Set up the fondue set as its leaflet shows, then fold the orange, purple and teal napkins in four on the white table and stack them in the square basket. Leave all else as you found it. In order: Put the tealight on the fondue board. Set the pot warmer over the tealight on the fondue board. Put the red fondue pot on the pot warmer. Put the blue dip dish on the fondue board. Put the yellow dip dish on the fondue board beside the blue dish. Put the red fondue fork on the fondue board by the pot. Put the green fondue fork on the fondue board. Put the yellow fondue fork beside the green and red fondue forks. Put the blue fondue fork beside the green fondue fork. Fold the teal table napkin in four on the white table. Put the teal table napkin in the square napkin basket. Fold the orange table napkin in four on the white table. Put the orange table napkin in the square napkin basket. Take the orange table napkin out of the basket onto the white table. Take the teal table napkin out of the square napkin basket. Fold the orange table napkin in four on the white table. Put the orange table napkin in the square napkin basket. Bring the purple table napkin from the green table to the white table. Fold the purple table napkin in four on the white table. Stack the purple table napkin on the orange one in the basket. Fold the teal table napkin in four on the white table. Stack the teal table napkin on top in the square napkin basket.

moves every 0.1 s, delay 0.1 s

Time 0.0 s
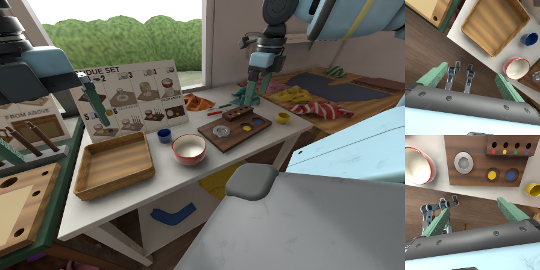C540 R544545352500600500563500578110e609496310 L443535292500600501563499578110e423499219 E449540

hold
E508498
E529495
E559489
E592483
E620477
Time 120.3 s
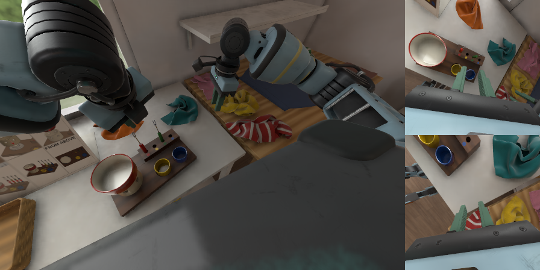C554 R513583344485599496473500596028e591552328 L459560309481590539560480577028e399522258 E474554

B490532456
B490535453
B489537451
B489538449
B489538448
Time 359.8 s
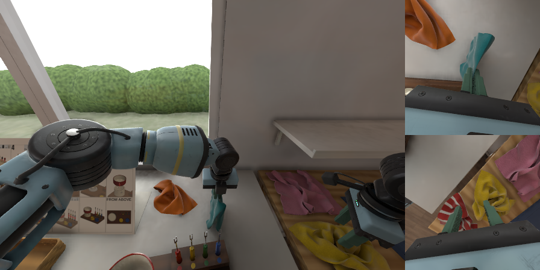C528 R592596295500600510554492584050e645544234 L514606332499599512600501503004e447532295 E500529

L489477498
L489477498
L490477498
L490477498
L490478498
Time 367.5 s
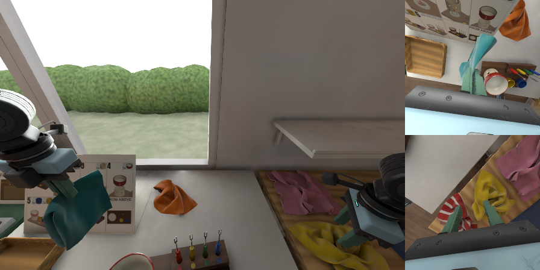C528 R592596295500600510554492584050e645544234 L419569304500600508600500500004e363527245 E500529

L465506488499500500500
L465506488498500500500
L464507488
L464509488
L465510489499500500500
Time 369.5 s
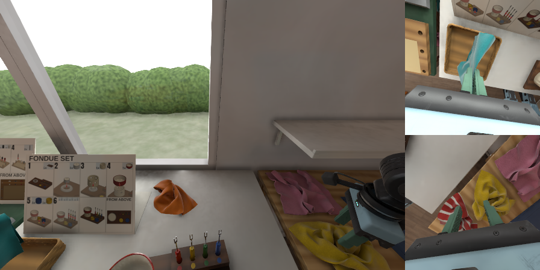C528 R592596295500600510554492584050e645544234 L357592285500600500600500500004e355553209 E500529

hold
E506502
E526508
E557517
E591526
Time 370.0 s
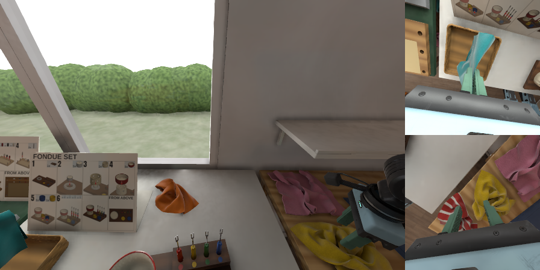C529 R594595292500600510556492582050e645543230 L359592289500600500600500497004e355553214 E502529

E620534
E637539
E642540
E633538
E610531
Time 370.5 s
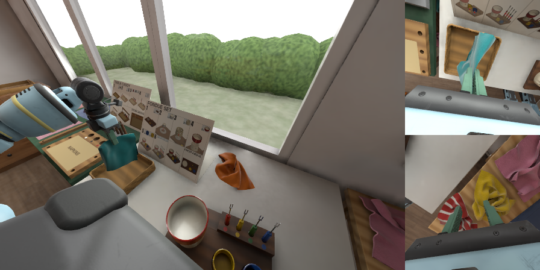C538 R616591230506600508593492536050e622539149 L420587361500600500580500441004e374549301 E536539

E577522
hold
hold
hold
hold
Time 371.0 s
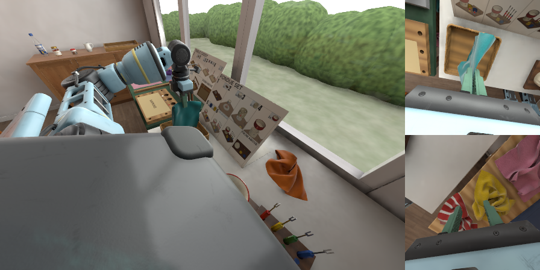C545 R607589185508600505600492496050e581537108 L481585383500600500550500413004e415546347 E560546

hold
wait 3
L495500503501500501500
L490501507
L486503512502500501500
L483505514503500501500
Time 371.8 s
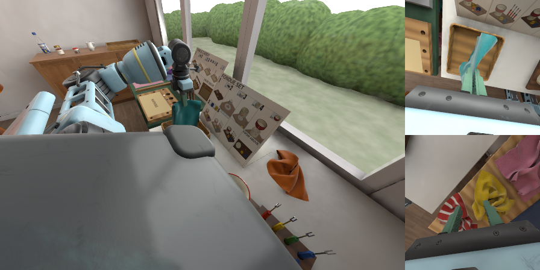C545 R607589185508600505600492495050e580537108 L479585386499600501549501413004e415546347 E560546

L483507514503500502500
L484510514504500502500
L487514512505500503500
L490518508505500503500
L495521505505500503500
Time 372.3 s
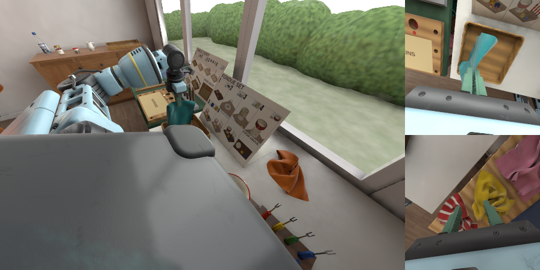C545 R607588185508600505600492495050e580537108 L471590392496600507549508413004e411548345 E560546

L498522503505500503500
L499523502505500503500e497505497
L499523501505500502500
L502520497504500502500
L504519491503500502500
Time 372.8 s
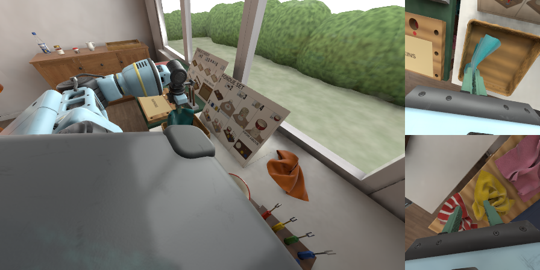C545 R607589185508600505600492495050e580537108 L470603394490598517549520415004e410550344 E560546

L507516487
L508515485502500501500
L509514485
L508515485502500501500
L508515485502500501500
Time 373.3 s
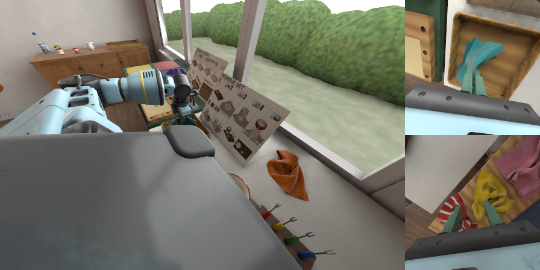C545 R607589185508600505600492495050e580537108 L474611387488597521548524416004e410549344 E560546

L508515486502500501500
L508515486502500501500
L508515486502500501500
L506511489e507493506
L504507492501501500500
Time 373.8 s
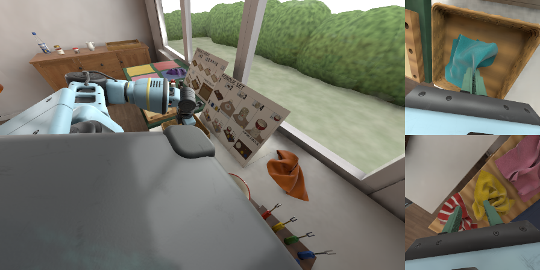C545 R607589185508600505600492495050e580537108 L478619379485596525548529417004e414547347 E560546

hold
L501501499500500500500
hold
hold
hold
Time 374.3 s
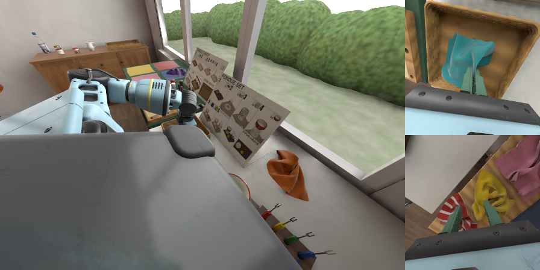C545 R607589185508600505600492495050e580537108 L479621378485596526547529417004e415546348 E560546

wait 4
L499494502
L498487504
L497481505499500499500
L496478507498500499500
L495476509498500499500
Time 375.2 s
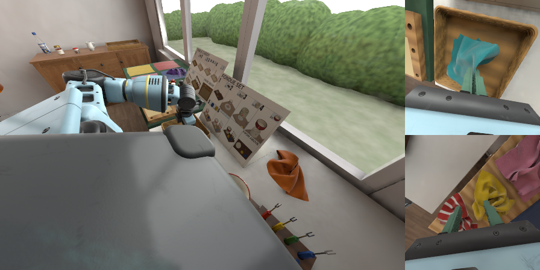C545 R607589185508600505600492495050e580537108 L478616379486596525547528417004e413546346 E560546

L496476509498500499500
L496477509498500499500
L495477509498500499500
L495477509
L495476509499500500500
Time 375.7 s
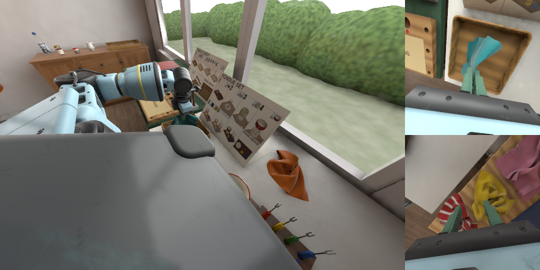C545 R607589185508600505600492495050e580537108 L475603384488597521548524415004e410546344 E560546

L495476509499500500500
L495477510498499499500
L494479512
L493481514499500499500e502502501
L491485516e502503501
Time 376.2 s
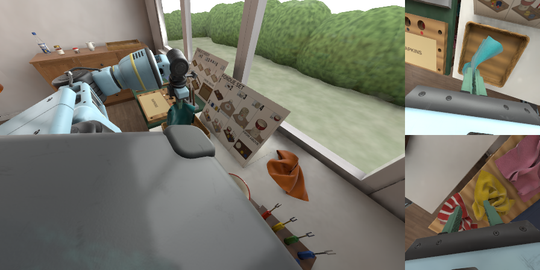C545 R607589185508600505600492495050e580537108 L472590390490598518549521415004e410546344 E560546

L489488519499500500500
L488492521
L488494522
L488495522
L488496522
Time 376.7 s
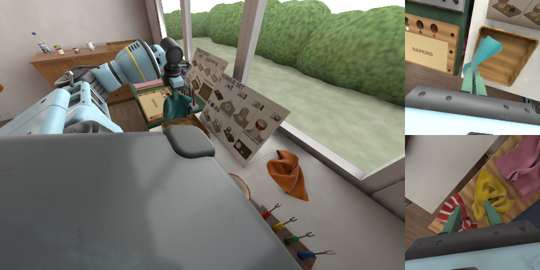C545 R607589185508600505600492495050e580537108 L466585399490598517549519415004e411546345 E560546

L488500521
L489506520
L491514517
L493520513
L496523507501500500500
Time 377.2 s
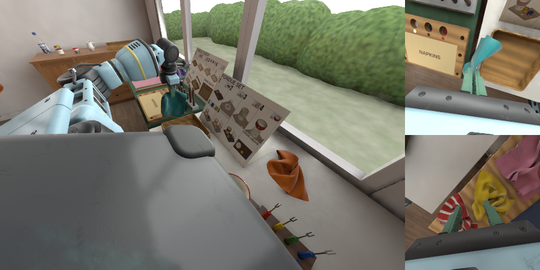C545 R607589185508600505600492495050e580537108 L460588411490598517549519415004e413544346 E560546

L499523501e499506498
L503521493502500501500e496506497
L507518487503500501500
L509515483502500501500
L510514482502500501500
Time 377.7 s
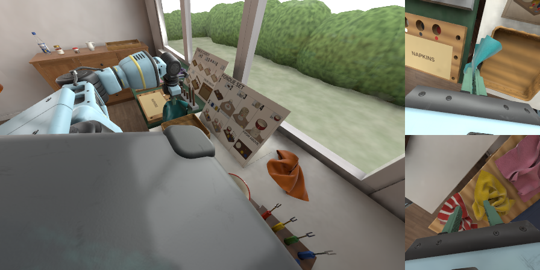C545 R607588185508600505600492495050e580537108 L461599408489597520548523415004e411546345 E560546

L510515482
L510516483501500501500
L509517484502500501500
L509518484
L508519484502500501500
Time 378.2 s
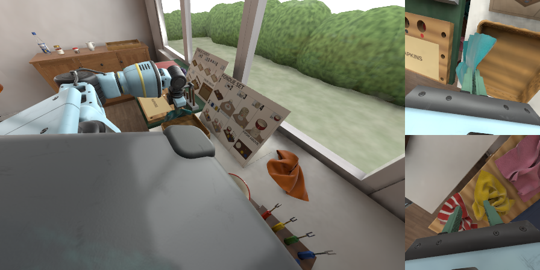C545 R607588185508600505600492495050e580537108 L467608399487596523548527416004e410546344 E560546

L509518485
L509517484
L509516483501500500500
L509515482e503503501
L510514481
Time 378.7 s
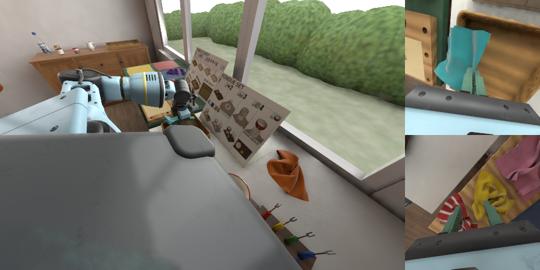C545 R607588185508600505600492495050e580537108 L471617390485596526547529417004e411545345 E560546

L511513481
L511513480
L512511479
L511509480
L508506485
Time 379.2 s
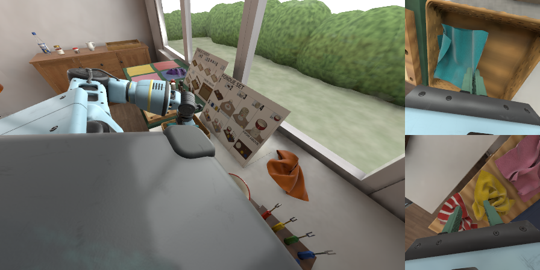C545 R607589185508600505600492495050e580537108 L478624380486596526547529417004e415545348 E560546

L506504489
L503502494
hold
hold
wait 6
L502502497
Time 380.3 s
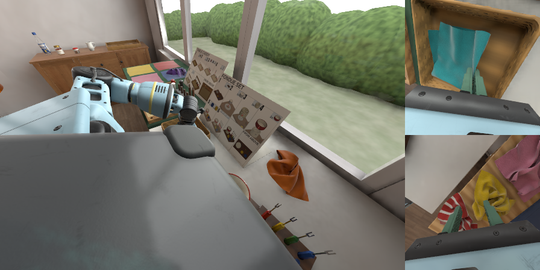C545 R607589185508600505600492495050e580537108 L480625376486596526547529417004e417545349 E560546

L503504494
L504505493
L504505494
hold
L501501499
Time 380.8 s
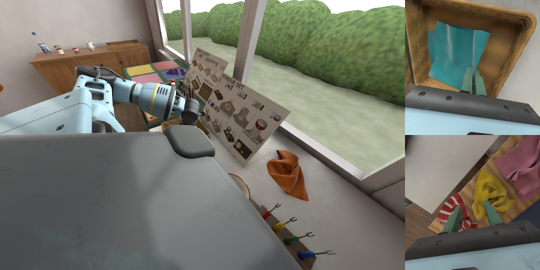C545 R607589185508600505600492495050e580537108 L481627373486596526547529417004e419544350 E560546

L500500500
hold
L500500500500500500510
L500499500
L500496501500500500521
L499490501
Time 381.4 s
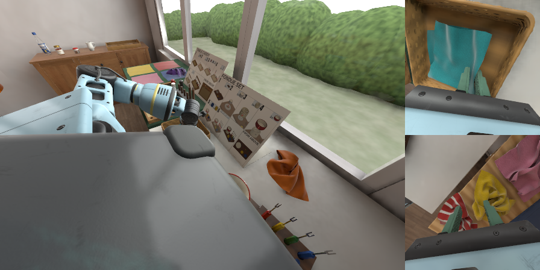C545 R607589185508600505600492495050e580537108 L481627373486596526547529417014e419544350 E560546

L499485501500500500505
L499480501
L500476502500500500504
L499474503499500500500
L499474503497500499503
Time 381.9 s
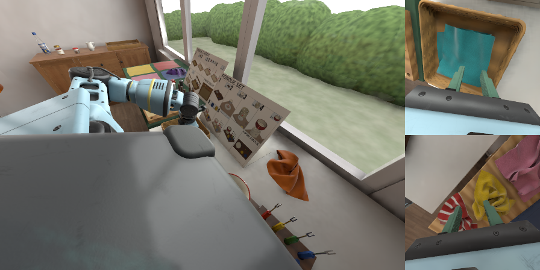C545 R607589185508600505600492495050e580537108 L481618374486596526548529417037e416545348 E560546

L501475503496500498500
L502476504495500497503
L503476506494500497500
L504476508494500497503
L504477509494500497500
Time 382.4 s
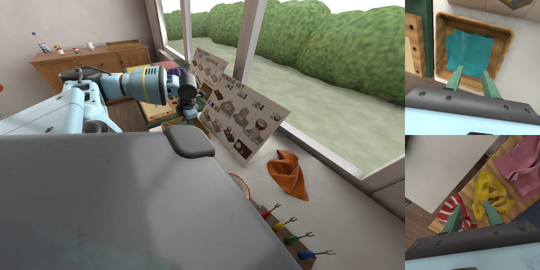C545 R607589185508600505600492495050e580537108 L481605376490598518548520415043e413545346 E560546

L505477509494500497503
L506478510494500497500
L506479511495500497500
L505484509496500497500
L503490506497500498500
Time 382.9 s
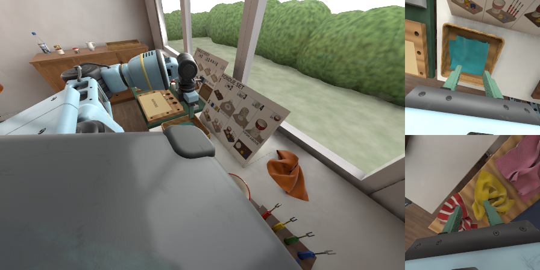C545 R607589185508600505600492495050e580537108 L484592381496600507549508413049e415543348 E560546

L501495503
hold
hold
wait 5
E494498
E474493
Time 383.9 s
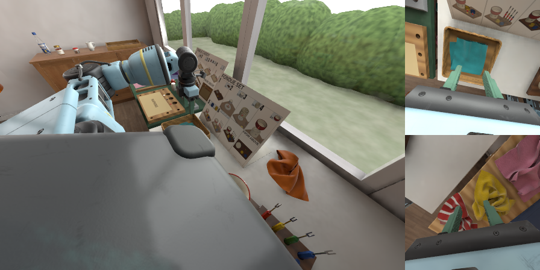C545 R607589185508600505600492495050e580537108 L485590383498600504549505413049e416543349 E560546

E443484
E409474
E380466
E362461
E358459
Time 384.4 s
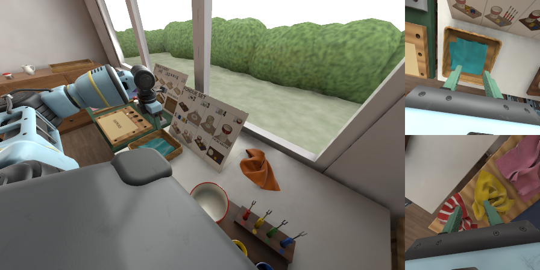C540 R616591220506600508596492527050e615539138 L436592368497600504574505433049e382545314 E542540

E368462
E390468
E423478
hold
hold
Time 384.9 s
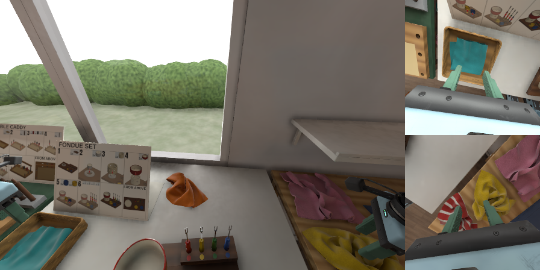C529 R596595289500600510559492580050e645543225 L363596296495600501600505493049e354549220 E504530

hold
hold
hold
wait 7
R491500506500497499500
R481500513500493499500
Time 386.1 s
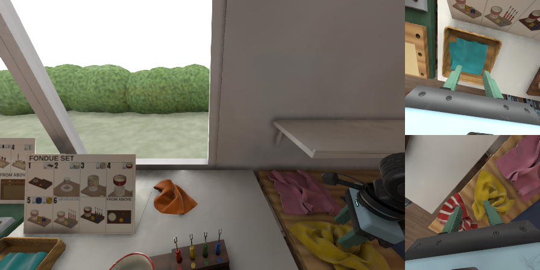C528 R592596295500600510554492584050e645544234 L359597287495600500600505499049e355550211 E500529

R472501519499490499500
R467501522499488499500
R464502523499486499500e479490543
R464502523499486499500 Le501501501
R464502523499486499500
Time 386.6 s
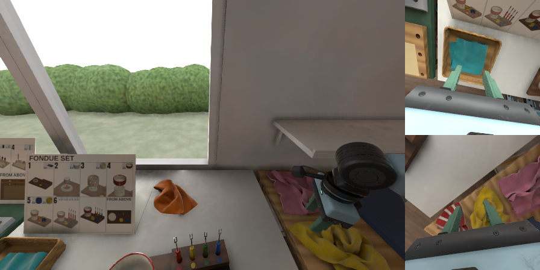C528 R577597305500600508536492593050e638541253 L359597287495600500600505499049e355550211 E500529

R464504522499486499500
R463503522499486499500e470495536
R463505521499486499500e470497533
R462504521499486500500e468498531
R463505519499486500500e468501528
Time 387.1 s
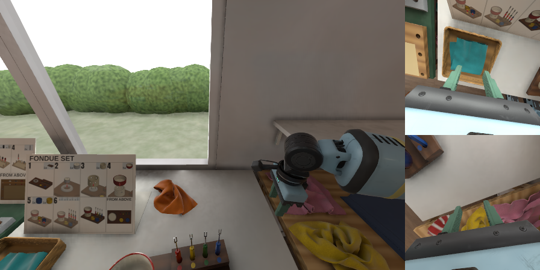C528 R559598316500600506513494599050e622538273 L359597287495600500600505499049e355550211 E500529

R463505519500486499500e466500526
R462507519500487499500e464503525
R462508519499487500500e465505522
R463510518499488500500e464506520
R462510518500488500500e462506518
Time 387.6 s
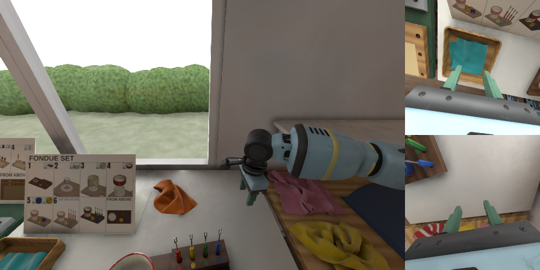C528 R537602327500600503485497599050e604539287 L359597287495600500600505499049e355550211 E500529

R463512516500488500500e461507516
R463514516500488500500
R463516515499488500500
R463517514499487500500
R464519514500487500500
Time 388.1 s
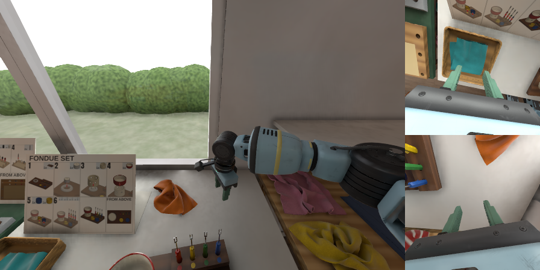C528 R516609336500600501463499593050e582544295 L359597287495600500600505499049e355550211 E500529

R465521513500487500500
R467524511499487500500
R470528509500489500500e461516499
R475531507501492500500e466516497
R483526504501495500500
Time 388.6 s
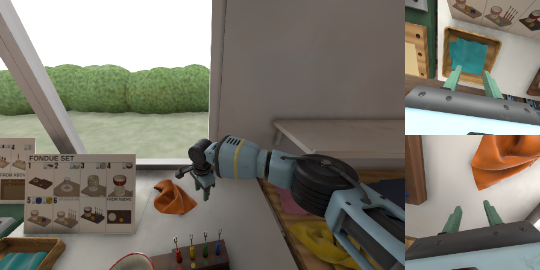C528 R500619341500600499444500583050e560553297 L359597287495600500600505499049e355550211 E500529

R490518502
R496509502
R499504501500500500500
hold
hold
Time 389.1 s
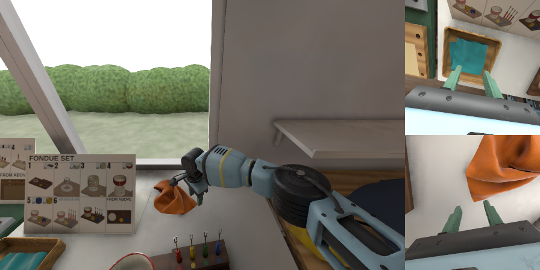C528 R493630343500600500439500579050e552558296 L359597287495600500600505499049e355550211 E500529

hold
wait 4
R499504500500499500500
R499509499500498500500
R498513499500497500500
R498516500500497500500
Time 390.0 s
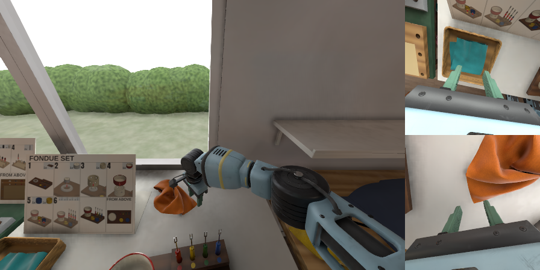C528 R492631343500600500438500578050e551559295 L359597287495600500600505499049e355550211 E500529

R498517499500497500500
R498516499500497500500
R498513500
R499509500500499500500
hold
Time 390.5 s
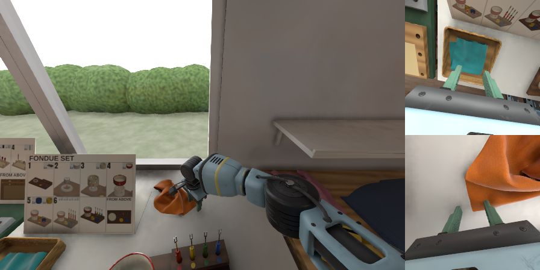C528 R491639342500600500434500575050e548564294 L359597287495600500600505499049e355550211 E500529

R500501500
hold
hold
R500502500
R500503500
hold
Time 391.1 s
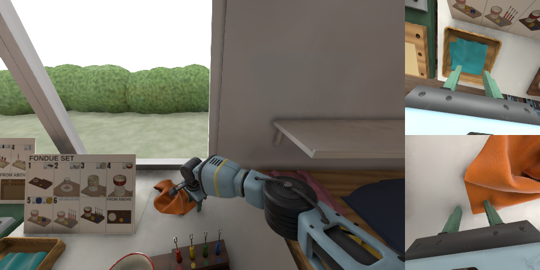C528 R491641342500600500434500575050e547565294 L359597287495600500600505499049e355550211 E500529

hold
hold
R500502500
R500504500
hold
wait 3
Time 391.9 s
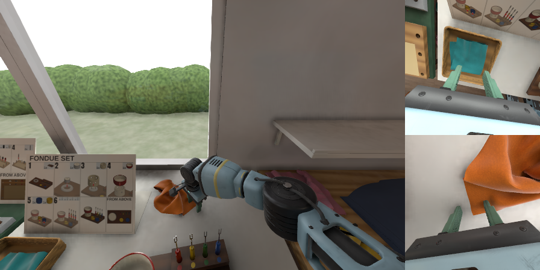C528 R491641343500600500434500575050e547565294 L359597287495600500600505499049e355550211 E500529

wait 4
R500504499500500499491
L500500501
R501504500499499500500
hold
R501504499499500499491
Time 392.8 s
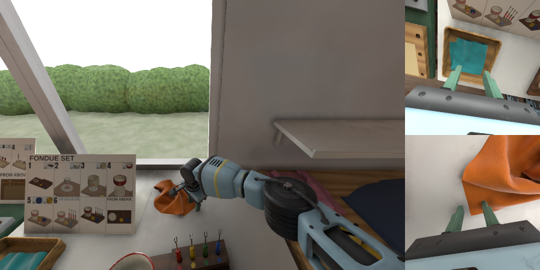C528 R491641343499600501433499574041e547565294 L359597287495600500600505499049e355550211 E500529

hold
hold
hold
R501504499499500500490
hold
hold
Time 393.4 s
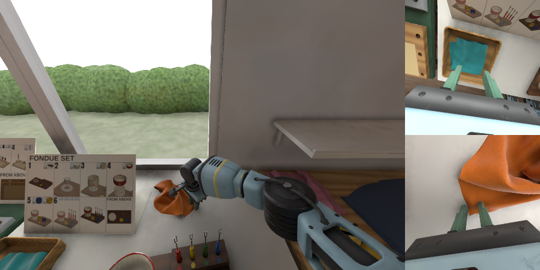C528 R491641343499600501433499575022e547565294 L359597287495600500600505499049e355550211 E500529

hold
R502504499499500499490
hold
R501504499
hold
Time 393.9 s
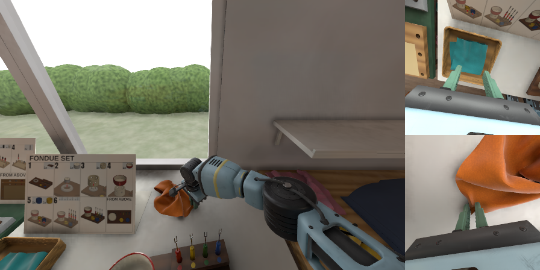C528 R491641343500600500433500574013e547565294 L359597287495600500600505499049e355550211 E500529

R501504499500500500494
R501504499500500500494
R502504499499500499495
hold
R501504499
